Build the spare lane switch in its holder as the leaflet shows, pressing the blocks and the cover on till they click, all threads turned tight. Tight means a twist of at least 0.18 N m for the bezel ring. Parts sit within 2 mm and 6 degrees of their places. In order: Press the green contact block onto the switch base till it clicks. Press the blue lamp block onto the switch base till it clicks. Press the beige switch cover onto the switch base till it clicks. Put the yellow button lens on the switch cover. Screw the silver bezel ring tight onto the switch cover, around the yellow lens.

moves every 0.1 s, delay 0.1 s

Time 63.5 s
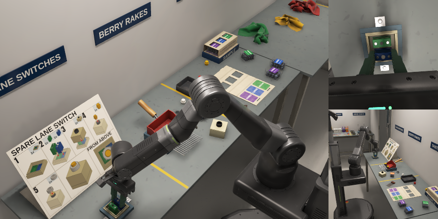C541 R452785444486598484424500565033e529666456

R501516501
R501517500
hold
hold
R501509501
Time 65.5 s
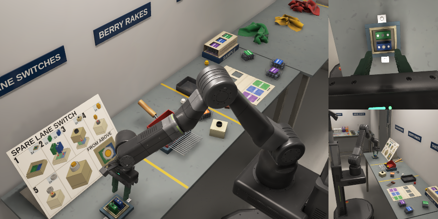C541 R456775447485596477423503564047e536658461

R530481529485501511540
R532483532487503512540
R535484535489505512532
R536486536490507511500
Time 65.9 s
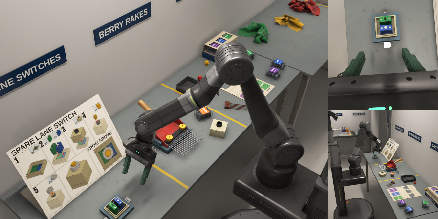C541 R468766460470586458423504564087e549647474

R538489536492509509500
R539491536494509508500
R540493536495510507500
R540495536496511506500
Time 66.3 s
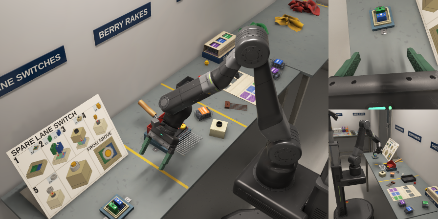C541 R484761476451574453432502573100e564640485

R540496536497511504500
R541497536497512503500
R541499536498513503500
R542500536499514503500
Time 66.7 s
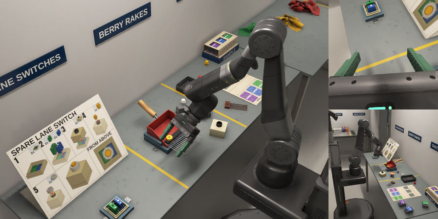C541 R502759492438567459446501584100e576637492

R543501535499514502500
R543502535500515501500
R542503536500516501500
R543504536500517500500
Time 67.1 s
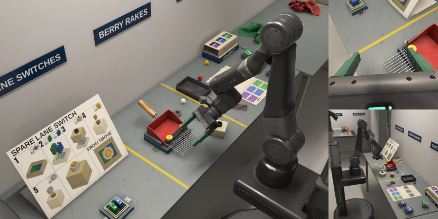C541 R521760508428564473466501594100e587635495

R543505536500518500500
R543505536501518500500
R542505537501518500500
R540506537500519500500
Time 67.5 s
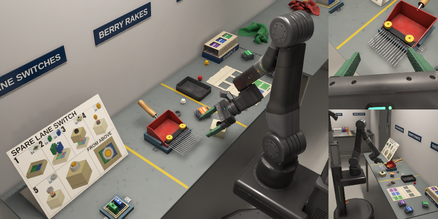C541 R540761524423563493492500600100e595634499

R539508536500519500500
R538511534500518499500
R528518528500515499500
R516523522501511500500
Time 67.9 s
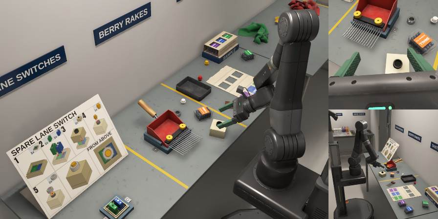C541 R557764539424563515520500598100e602636507

R505522513500506500500
R498516505500502499500
R496509501
hold
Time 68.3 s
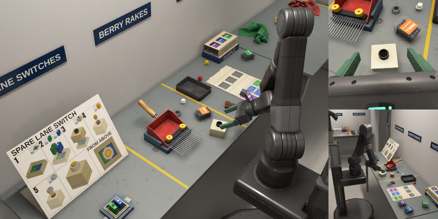C541 R561773546426563523530500595100e604642524

hold
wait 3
R499500499
R499500498
hold
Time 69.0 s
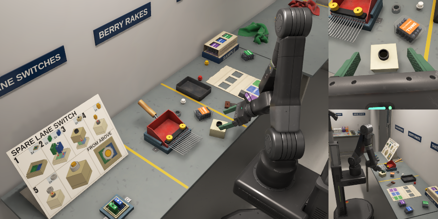C541 R560774546426563524530500595100e604643525

hold
hold
R496507501500501500500
R493516502
R490524504
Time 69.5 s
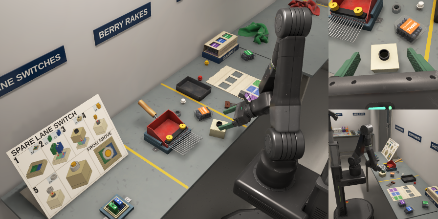C541 R560775545426563524531500595100e604644527

R488527504500501500500
R489523503
R493515501
R497507500
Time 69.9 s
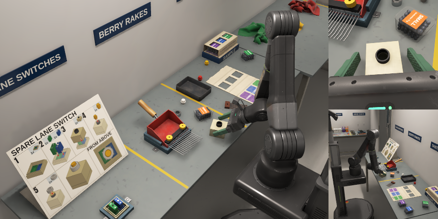C541 R555786548427563525532500595100e601655544

hold
hold
R500499499500500500460
R500500499500500500460
R500500499501500500460
